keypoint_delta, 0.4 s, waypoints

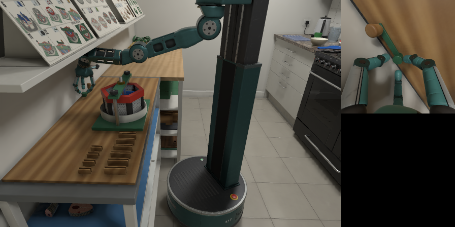R -488 474 1181, -19 98 6, 45 14 -88, 39, tips 0 -31 153, 19 11 153, -27 15 152. Base. Camera 527, 0 47 88, 100 0 0

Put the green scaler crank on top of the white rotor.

R499521507499503491504497482t500500500i500500500m500500500 B500500500
